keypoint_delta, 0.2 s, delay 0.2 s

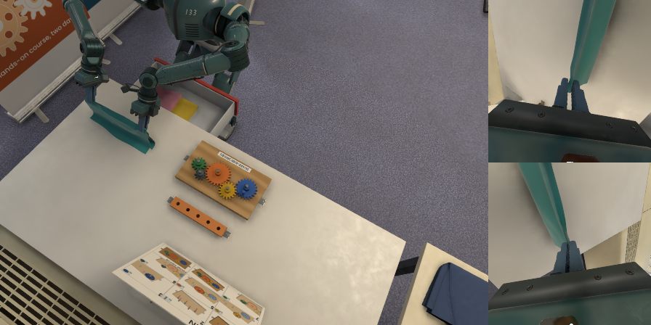R -545 1036 752, -25 86 -44, -44 -50 -74, 3. L -327 1037 630, -26 87 -43, 44 50 75, 9. Base. Camera 1955, 5 90 43, 100 -6 0

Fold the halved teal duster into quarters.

R513524523495496490492488485 L514523523490492484495493492 B500500500
